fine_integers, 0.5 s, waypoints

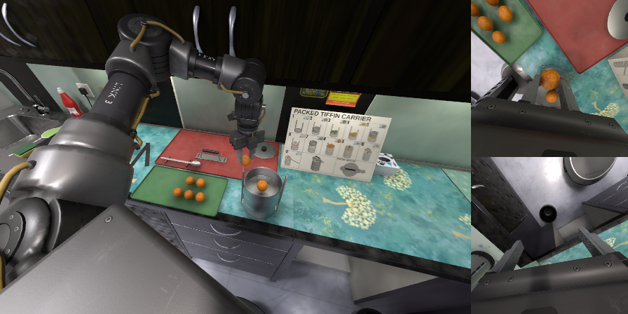R 355 -524 327, 0 0 -100, 0 100 0, 110. L 523 258 215, 0 0 -100, 84 -55 0, 37. Base. Head 33 44. Camera 119 44 657, 61 39 -69, 54 -84 0
35483,-52390,32720,-2,-31413,9,11000,52282,25811,21509,-27578,-14939,12,3692,0,0,0,5705,7680

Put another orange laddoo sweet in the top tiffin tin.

35506,-52397,32723,-1,-31415,-3,11000,52263,19709,21071,-27930,-14389,8,3304,1,0,-2,5701,7681
